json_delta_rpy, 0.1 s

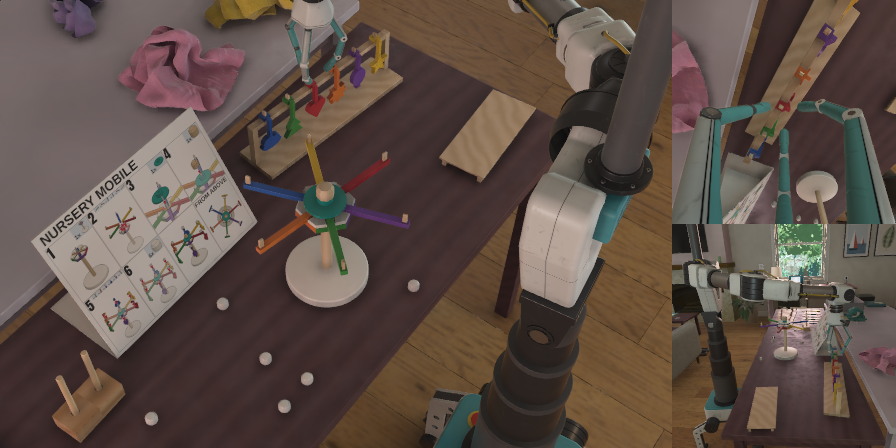R 676 -354 172, 4 -1 -100, -97 24 -4, 47, tips 0 -30 200, 26 15 199, -26 15 199. Base. Camera -123 904 1574, 31 -52 -79, -86 -50 -1

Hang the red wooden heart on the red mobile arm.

{"arm": {"position": {"x": -0.2, "y": 0.0, "z": -6.8}, "rotation": {"roll": -0.1, "pitch": -0.3, "yaw": 0.3}}}
